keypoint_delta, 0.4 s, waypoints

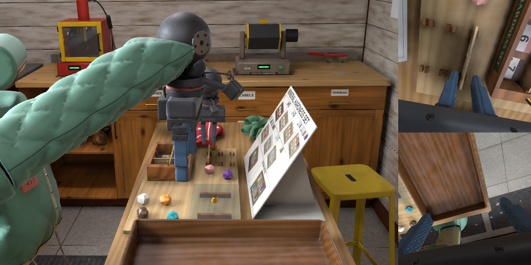R -26 313 735, 0 100 0, -10 0 -100, 110. L 27 551 1464, 0 100 0, -100 0 5, 22. Camera 628, 0 34 94, 100 1 0

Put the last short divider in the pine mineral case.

R500500500500500500500500500 L500533497500501499500500498
